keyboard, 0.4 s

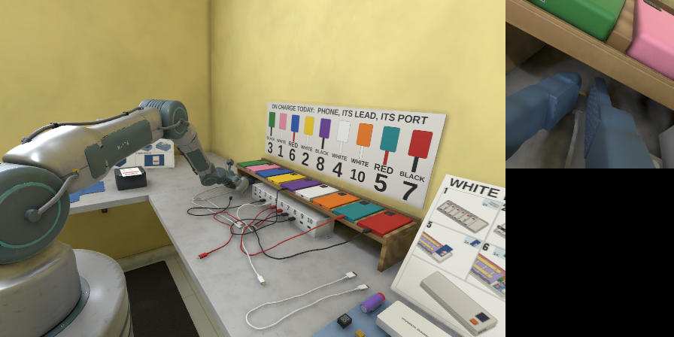R 8 393 1118, 73 31 61, 67 -13 -73, 10. Base. Camera 426, 1 28 96, 100 -4 0

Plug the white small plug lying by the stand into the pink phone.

> a63 r13 s39 e3 x1
